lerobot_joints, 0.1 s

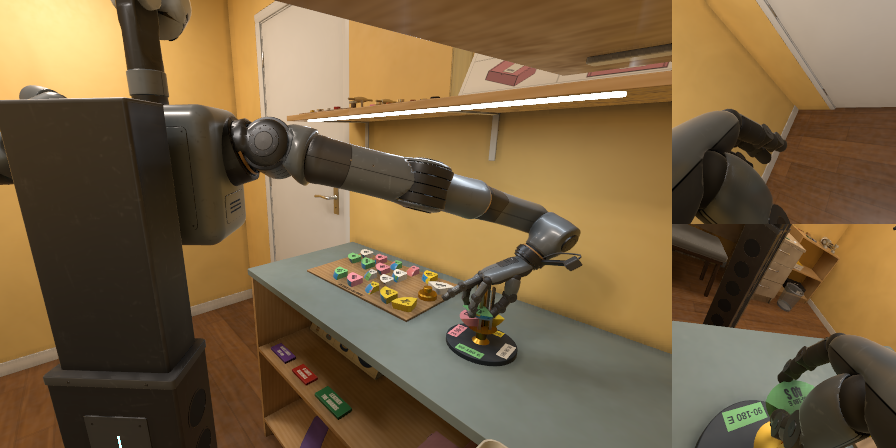R joints -20 76 7 43 113 -110 -141, 123 -691 105, -7 11 -99, 5 99 11, 60, tips 19 48 120, 28 94 125, 6 153 101, -17 93 121. L joints -31 74 55 131 84 -82 23, 416 443 408, 0 -1 -100, -100 -1 0, 96, tips 17 13 122, 29 -106 123, 6 -107 125, -18 -107 121. Torso joints 751. Base. Camera -580 -383 495, 97 6 -25, 6 -100 -1
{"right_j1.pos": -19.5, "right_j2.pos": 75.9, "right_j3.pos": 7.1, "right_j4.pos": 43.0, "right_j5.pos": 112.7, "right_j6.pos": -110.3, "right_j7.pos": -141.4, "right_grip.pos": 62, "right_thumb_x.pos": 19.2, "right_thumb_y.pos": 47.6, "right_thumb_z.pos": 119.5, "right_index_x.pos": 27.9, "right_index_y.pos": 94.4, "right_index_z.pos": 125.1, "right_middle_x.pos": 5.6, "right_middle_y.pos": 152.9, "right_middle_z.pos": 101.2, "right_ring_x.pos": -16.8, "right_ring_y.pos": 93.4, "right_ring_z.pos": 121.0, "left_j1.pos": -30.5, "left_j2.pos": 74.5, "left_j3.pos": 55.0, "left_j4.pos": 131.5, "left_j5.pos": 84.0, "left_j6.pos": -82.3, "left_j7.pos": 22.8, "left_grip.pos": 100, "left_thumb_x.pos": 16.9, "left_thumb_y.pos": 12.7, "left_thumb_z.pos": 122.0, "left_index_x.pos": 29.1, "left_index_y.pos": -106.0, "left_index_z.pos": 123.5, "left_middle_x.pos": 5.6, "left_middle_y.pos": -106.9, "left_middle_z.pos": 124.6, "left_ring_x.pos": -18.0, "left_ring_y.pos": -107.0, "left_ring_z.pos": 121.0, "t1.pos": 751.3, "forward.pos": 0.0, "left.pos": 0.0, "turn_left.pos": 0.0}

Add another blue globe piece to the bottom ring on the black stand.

{"right_j1.pos": -19.1, "right_j2.pos": 75.6, "right_j3.pos": 6.9, "right_j4.pos": 42.7, "right_j5.pos": 112.1, "right_j6.pos": -110.1, "right_j7.pos": -141.6, "right_grip.pos": 47, "right_thumb_x.pos": 20.9, "right_thumb_y.pos": 56.9, "right_thumb_z.pos": 115.2, "right_index_x.pos": 26.6, "right_index_y.pos": 85.2, "right_index_z.pos": 126.1, "right_middle_x.pos": 5.6, "right_middle_y.pos": 152.9, "right_middle_z.pos": 101.2, "right_ring_x.pos": -16.6, "right_ring_y.pos": 90.9, "right_ring_z.pos": 120.5, "left_j1.pos": -30.5, "left_j2.pos": 74.5, "left_j3.pos": 55.0, "left_j4.pos": 131.5, "left_j5.pos": 84.0, "left_j6.pos": -82.3, "left_j7.pos": 22.8, "left_grip.pos": 100, "left_thumb_x.pos": 16.9, "left_thumb_y.pos": 12.7, "left_thumb_z.pos": 122.0, "left_index_x.pos": 29.1, "left_index_y.pos": -106.0, "left_index_z.pos": 123.5, "left_middle_x.pos": 5.6, "left_middle_y.pos": -106.9, "left_middle_z.pos": 124.6, "left_ring_x.pos": -18.0, "left_ring_y.pos": -107.0, "left_ring_z.pos": 121.0, "t1.pos": 751.4, "forward.pos": 0.0, "left.pos": 0.0, "turn_left.pos": 0.0}
